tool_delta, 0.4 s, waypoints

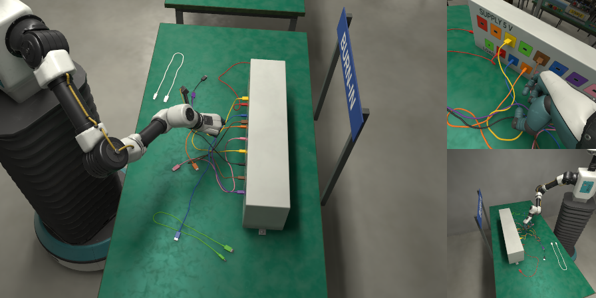R -14 1253 976, -6 94 33, 99 1 15, 16, tips 17 25 107, 17 69 108, 6 44 74, -10 40 66, -21 39 59. Base. Camera 1344, 3 82 57, 100 -3 0

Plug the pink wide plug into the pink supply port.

R517483511517499450501t500500500i499500500m500500499r500500499l500500500 B500500500
